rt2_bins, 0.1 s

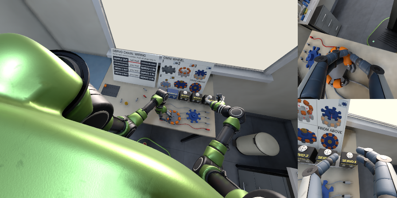R 657 -177 197, 82 21 -53, 41 -87 28, 43, tips 0 -30 145, 12 29 147, -12 29 147. L 382 31 42, -15 -73 -67, -56 62 -54, 8, tips 0 15 145, 12 -6 144, -12 -15 147. Base. Camera 87 32 939, 38 23 -90, 52 -85 0

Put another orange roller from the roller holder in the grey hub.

0 128 128 128 128 128 128 169 128 128 128 128 128 128 128 128 128 128 128 127 127 128 129 255 128 128 128 128 128 128 128 128 128 128 128 128
